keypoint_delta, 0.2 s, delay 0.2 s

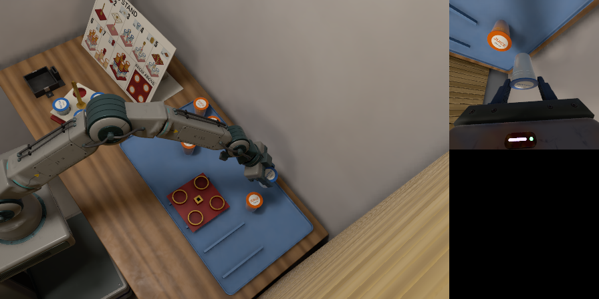R 280 1151 525, 61 79 -8, 13 -1 99, 56. Base. Camera 1330, 10 88 46, 99 -12 0

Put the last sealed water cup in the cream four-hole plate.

R432491586490500492504500470 B500500500
